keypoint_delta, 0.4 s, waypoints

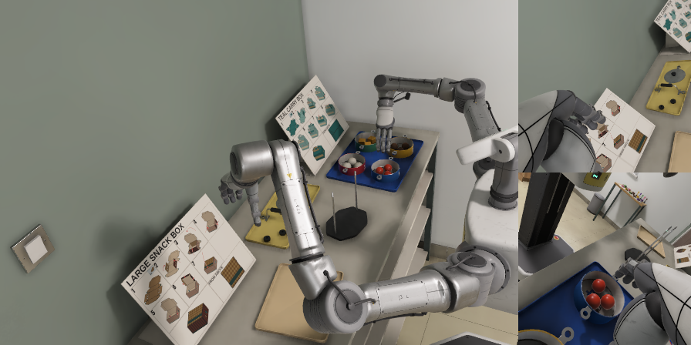R 371 1100 1697, 0 100 -1, -31 -1 -95, 104, tips 6 -39 115, 25 143 112, 7 143 112, -12 143 108. L -144 742 929, 0 100 0, 52 0 -86, 104, tips 9 10 133, 25 -112 135, 7 -113 135, -11 -113 131. Base. Camera 1995, -9 56 82, 99 15 0

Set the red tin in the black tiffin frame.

R497496495501500501501502501t500500500i500500500m500500500r500500500 L496502493501501501500500501 B500502500
